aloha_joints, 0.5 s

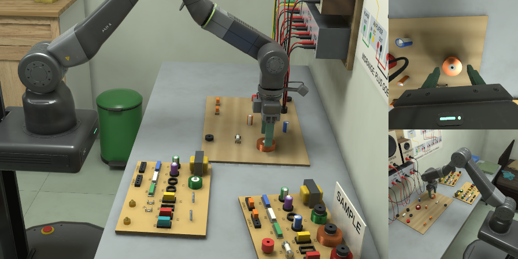R joints -4 58 63 0 60 0, 686 -22 48, 0 0 -100, 7 -100 0, 67. Torso joints 405. Base. Camera 565 -1333 735, -6 89 -46, 100 7 1
[-0.070, 1.006, 1.094, -0.002, 1.043, 0.005, 0.61, 0.405, 0.000, 0.000, 0.000]

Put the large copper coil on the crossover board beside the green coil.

[-0.071, 1.044, 1.096, -0.002, 1.005, -0.002, 0.61, 0.405, 0.000, 0.000, 0.000]
